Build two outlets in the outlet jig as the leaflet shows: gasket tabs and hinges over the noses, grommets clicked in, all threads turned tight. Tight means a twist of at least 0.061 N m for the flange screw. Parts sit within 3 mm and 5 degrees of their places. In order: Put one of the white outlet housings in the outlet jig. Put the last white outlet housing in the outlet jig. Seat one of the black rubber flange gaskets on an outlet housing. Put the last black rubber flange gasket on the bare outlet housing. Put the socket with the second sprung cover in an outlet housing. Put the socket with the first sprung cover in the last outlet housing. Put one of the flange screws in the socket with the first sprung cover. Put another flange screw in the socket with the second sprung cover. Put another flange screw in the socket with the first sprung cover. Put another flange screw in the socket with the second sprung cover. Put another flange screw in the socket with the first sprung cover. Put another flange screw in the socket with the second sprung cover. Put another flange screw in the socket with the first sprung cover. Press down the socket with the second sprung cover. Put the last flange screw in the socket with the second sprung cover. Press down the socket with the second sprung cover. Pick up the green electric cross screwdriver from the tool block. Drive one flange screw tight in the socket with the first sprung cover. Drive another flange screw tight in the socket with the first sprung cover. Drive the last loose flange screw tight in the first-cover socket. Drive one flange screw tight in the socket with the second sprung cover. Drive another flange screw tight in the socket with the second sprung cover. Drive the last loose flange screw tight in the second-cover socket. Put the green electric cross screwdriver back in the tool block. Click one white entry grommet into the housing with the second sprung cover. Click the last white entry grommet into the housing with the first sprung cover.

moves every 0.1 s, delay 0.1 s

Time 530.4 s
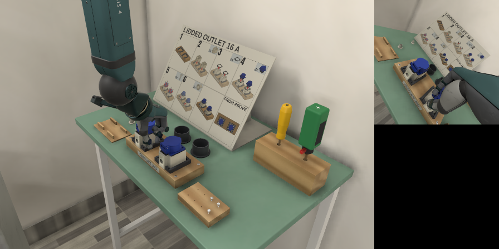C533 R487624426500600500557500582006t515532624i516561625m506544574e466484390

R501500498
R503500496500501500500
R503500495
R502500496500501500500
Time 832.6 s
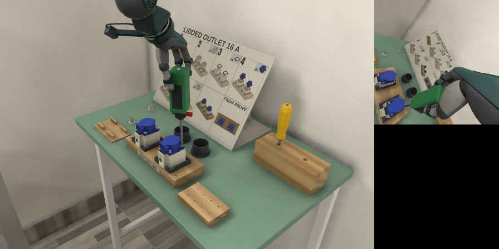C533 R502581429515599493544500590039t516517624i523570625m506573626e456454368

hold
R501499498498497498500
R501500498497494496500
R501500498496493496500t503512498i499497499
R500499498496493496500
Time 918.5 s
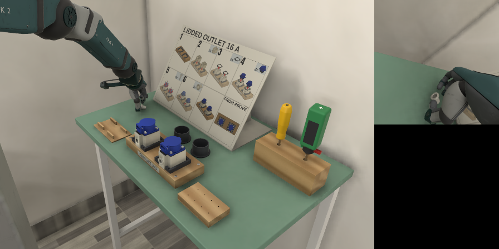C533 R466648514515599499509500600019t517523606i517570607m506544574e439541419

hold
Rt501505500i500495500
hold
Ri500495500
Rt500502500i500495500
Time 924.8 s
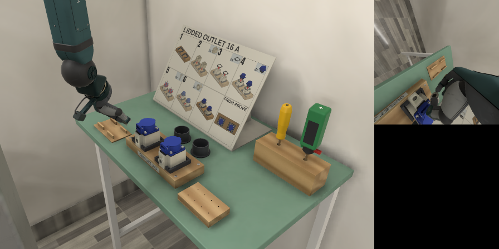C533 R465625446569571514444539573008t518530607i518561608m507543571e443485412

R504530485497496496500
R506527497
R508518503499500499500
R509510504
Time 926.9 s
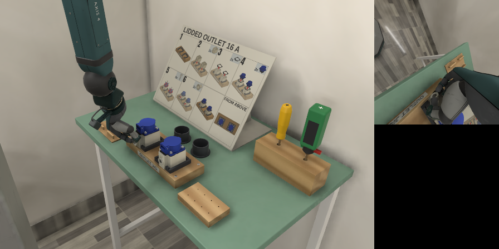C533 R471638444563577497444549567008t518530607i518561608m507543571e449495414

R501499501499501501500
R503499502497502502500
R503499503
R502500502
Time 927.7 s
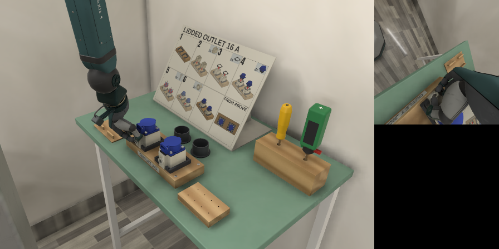C533 R472638445562578494444550566008t518530607i518561608m507543571e449495414

R501500501
hold
hold
Ri500499500
Rt500501500i500500501
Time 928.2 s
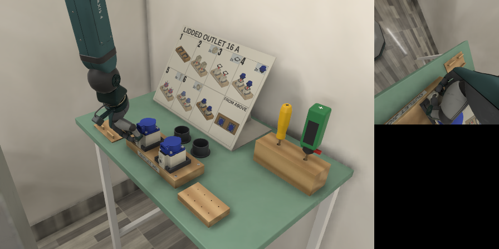C533 R472638445562578494444550566008t518530607i518561608m507543571e449495414

Rt500498500i500502500
R500501501t500496500i500503500
hold
hold
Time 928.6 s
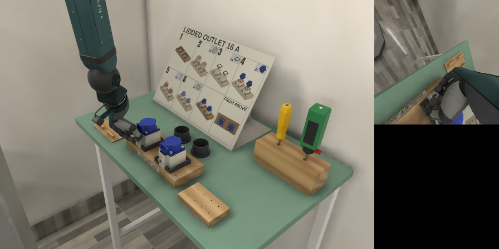C533 R472638445562578494444550566010t518528607i518563608m507543570e449495414

R499501499
R497502497
R496502496t500501500
Rt500502500i500502500m500500501
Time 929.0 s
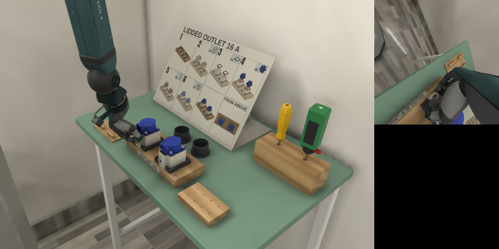C533 R472638445562578494444550566013t518526607i518564608m507543571e449495414

Rm500500502
Rm500500502
Rm500500502
R500500500502500499500t500505500i500495500m500500502
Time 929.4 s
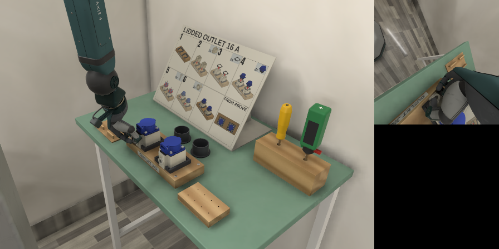C533 R471639444562578494444550566012t518528607i518566608m507543573e449495414

R499500499506501497500
R499500499509501496500i500495500
R499500499509500496500t500502500i501494500
R500500500507500497500i501494500
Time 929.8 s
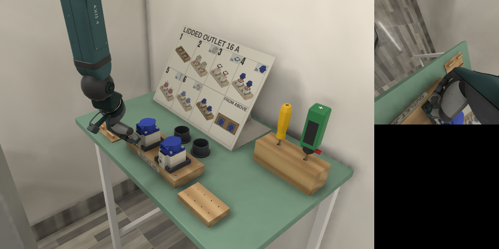C533 R471639444565576501446545571005t518532607i518561608m507543574e449496414

R500500500t500498500i501494500
R500500500t500496499i501494499
Rt500498499i500497499
R501500500t500503499i500498499m500500499
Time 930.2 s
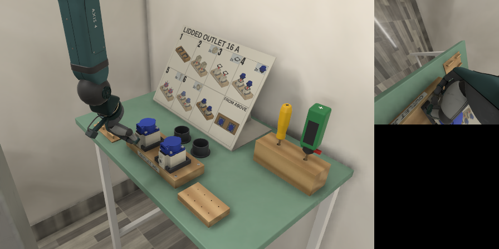C533 R471639444566575504447543573003t518530606i519554608m507543574e449497415

R502500501t500504500i500498500m499500500
R503500502500500500500t500504500
R503500502t500504500
R502500502t500505500
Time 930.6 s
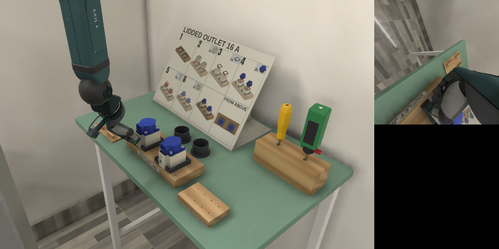C533 R472639445566575504447543573000t518534606i519552608m506543574e450497414

Rt500505500
Rt500504500
Rt500504500
Rt500504500
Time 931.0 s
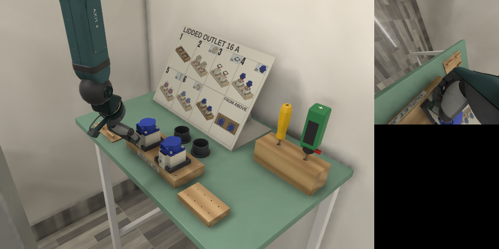C533 R472639445566575504447543573000t518539607i519551608m506543574e450497414

Rt500501499i500498499
Rt500504497i501495498m501500498
R496497497t500502498i500498498
R488490490t500494501i499509501m500501499
R482479485501500501500t498483501i497519501m500500501
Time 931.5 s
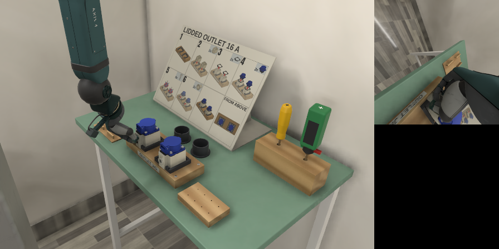C533 R471637444566575504447543573000t518540606i519551607m507543572e449497414

R482468485t498481501i497522500m500500502
R486464488500499501500t499485501i498516500
R489467490t500492499
R491474492
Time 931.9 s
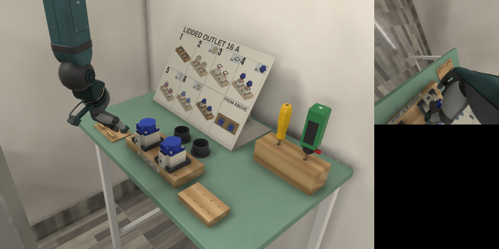C533 R463624438565576505446541573022t516521607i516573608m506543574e445484411

R493480494
R496487496
R499495498499500500500
R500499500
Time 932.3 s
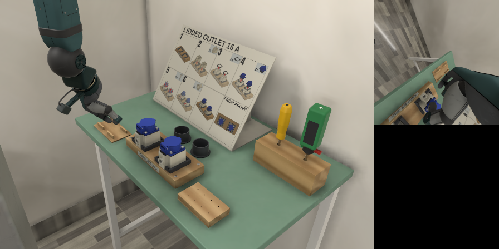C533 R461616435565576505445541573025t517519606i516575608m507543574e442475407

R500500500500500500500
hold
hold
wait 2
R501500500
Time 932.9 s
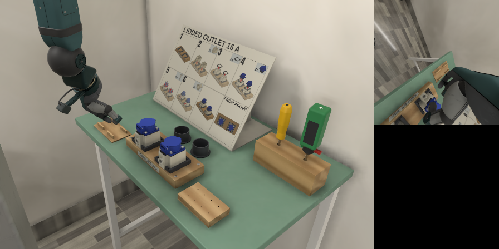C533 R461616435565576505445541573025t517519606i516575608m507543574e442474407

hold
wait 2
R515497499500506501500t499493507i499511510
R531493497501513503500t499489515i499516518
R546489495502519504500t499487517
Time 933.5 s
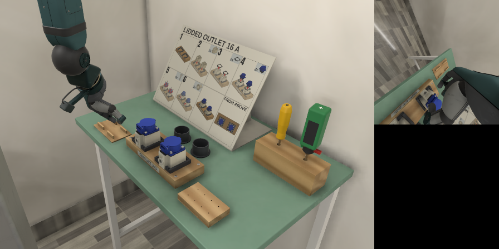C533 R465615435564577501450540576032t516515610i515581615m507543574e443474406

R557486494503523505500t500491510
R566483492503525505500t501496504i500500501
R572482490503526505500t500499501
R575481490504527505500t499498501
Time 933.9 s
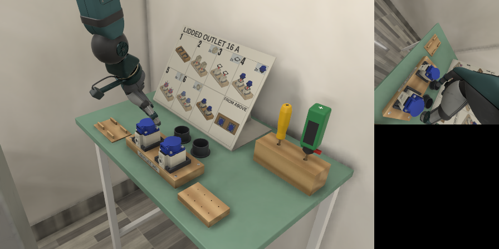C533 R490609433555582483477534591048t516504624i515591626m507543574e455470397

R577482489505526505500
R576482488505525504500t499499500
R576482488505524504500
R576482488505523504500
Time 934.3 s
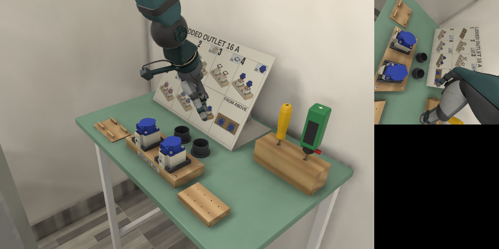C533 R523601429539587470512527595049t515503625i515591626m507543574e467471387

R575482488505522504500
R573482488505520503500
R570483488505519503500
R564485489505517502500
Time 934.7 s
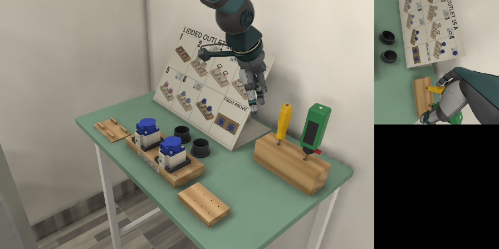C533 R555594425522592467541522589049t515503625i515591626m507543574e478478380

R557487491505515502500
R548488493504512501500
R541490494503510501500
R534492494503508500500
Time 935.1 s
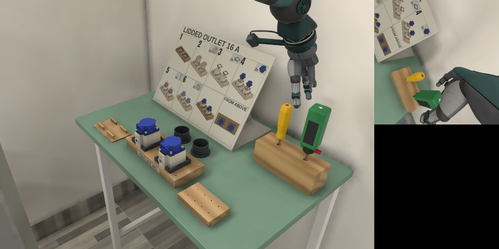C533 R578588422511594469558519579049t515503625i515591626m507543574e487491377

R526494495502506500500
R514497498501504500500
hold
R500500500500500499500
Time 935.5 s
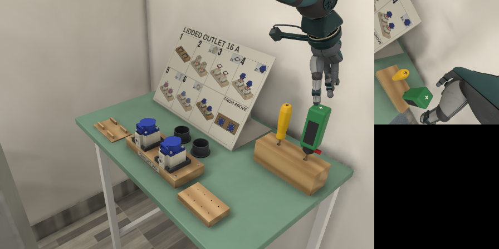C533 R587586421507595471564518574049t515503625i515591626m507543574e491503376

hold
hold
Rt500498500i500502500
R500499500t500494500i500507500
Rt500489499i500512499
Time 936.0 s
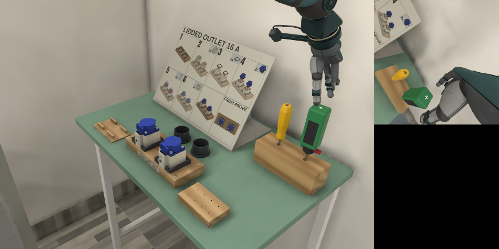C533 R587586421508595471564518575050t515502625i515592626m507543574e491503376

Rt500487498i500512498
hold
hold
hold
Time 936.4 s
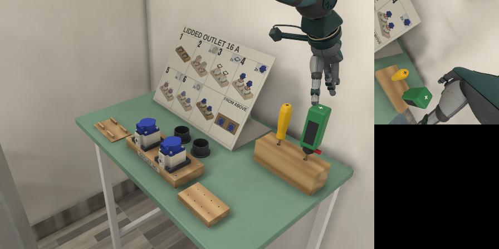C533 R587586420508595471564518575070t515489623i515604624m507543574e491503376

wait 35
R500501500t500502501i500498501
R500507500t500518501i500487501
R499514500t500517501i500488501
R499517500500499499500i500488500
R499516500t500511500i500489500
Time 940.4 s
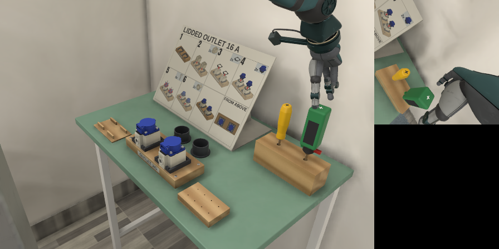C533 R587589420508595471564518575052t515501625i515593626m507543574e491505376

R499515499i500489500
R499513499500499500500t500507500i500495500
R500507500t500501500
Rt501509499i501491499m500500499
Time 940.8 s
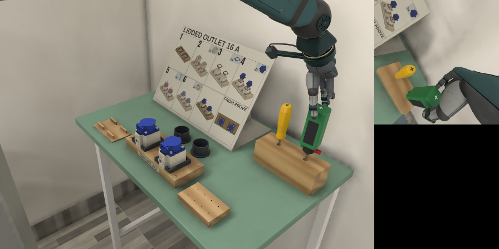C533 R587596420509595471564517575036t515512624i515582625m507543574e492508376

R499500500500500500500t500501500i500498500m499500500
Rt501511499i501488499m500500499
R500500500t500503500i500496500m500500501
Rt500503500i500496500
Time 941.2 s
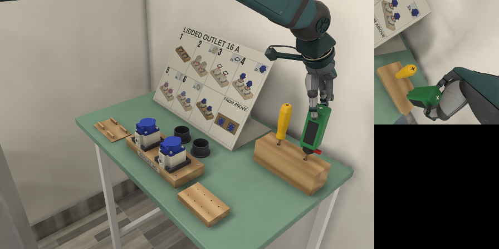C533 R586596420509595471563517575028t515517624i515577625m506543574e492508376

Rt500499500
Rt500502500i500497500m500500498
Rm500500497
Rt500504500i500497500m500500497
Rt500504500i500497500m500500497
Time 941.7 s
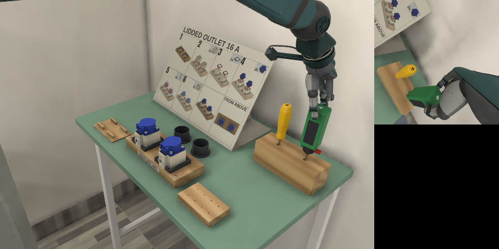C533 R587596420509595471563517575025t515518624i515573625m506543572e492509376

Rt500505500i500496500m500500497
hold
R500500500500501500500
R501500499503507503500
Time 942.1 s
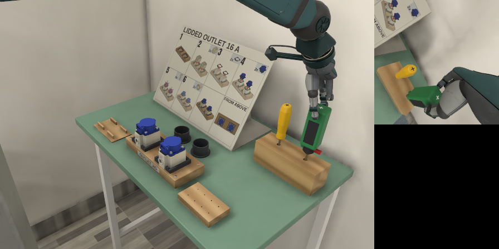C533 R587596420509595471564517575024t515519625i515573626m506543569e492509376

R501500499505513505500
R501500499506515505500
R501500499506515505500
R501500499506515505500
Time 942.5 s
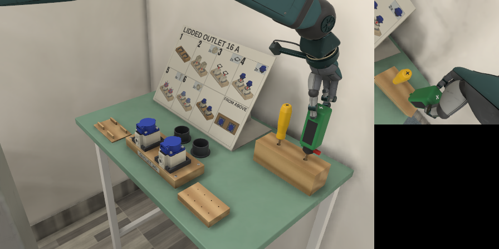C533 R587596420497597477575517564024t515519625i515573626m506543569e492511376

R501500498506515504500
R501500498507516504500
R500500498507516504500
R500500498507516503500
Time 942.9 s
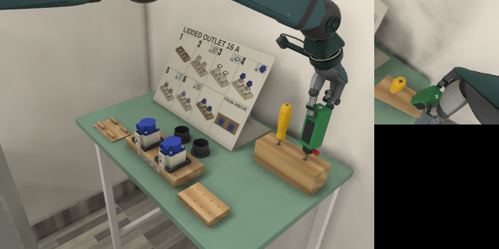C533 R587596420486598489587517546024t515519625i515573626m506543569e493513375

R500500498507516503500
R500501498507516502500
R500501497507515502500
R500500497508515502500
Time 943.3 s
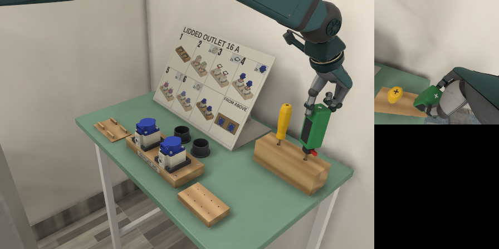C533 R586596420481598504595517525024t514519625i515573626m506543569e493510374

R500501498508515501500
R499501498508515500500
R499500498509515500500
R499500498509515500500
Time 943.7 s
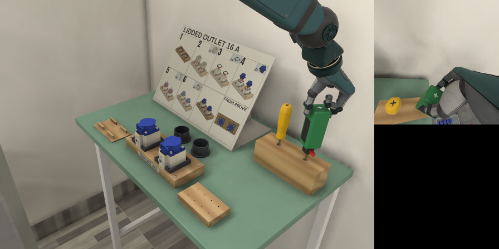C533 R586596420483596521598517505024t514519625i515573626m506543569e493505372

R499501497509514500500
R499501497510514499500
R499501497511515498500
R498501497512515498500
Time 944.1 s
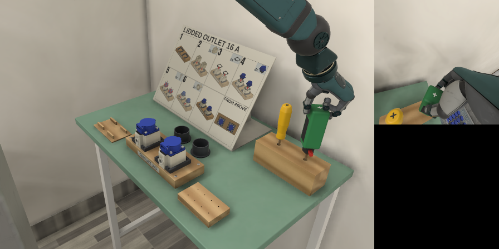C533 R586596419490592538597517485024t515519625i515573626m506543569e492500371

R498501498512515497500
R498501498513514496500
R498502498513513496500
R498502498512511495500
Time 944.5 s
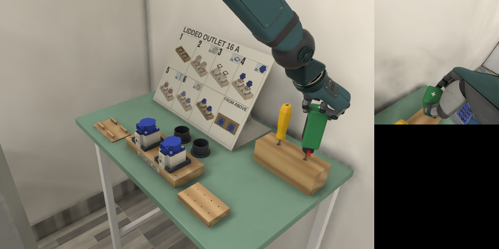C533 R586596419505583556593517467024t514519625i515573626m506543569e491495370

R498502498512510494500
R498502498512509494500
R498502499512508494500
R498502499510507495500
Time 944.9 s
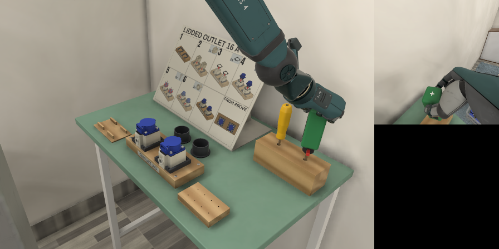C533 R586597419520570568588517456024t514519625i515573626m506543569e491494370

R498502499508505496500
R499501499506503497500
R499501500504502497500
hold
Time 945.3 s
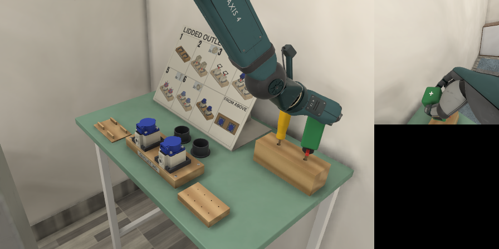C533 R586597418529561574586517452024t514519625i515573626m506543569e491495370

R500500500501501500500
R500500500
R500500500500500500500
R500500500500500501500
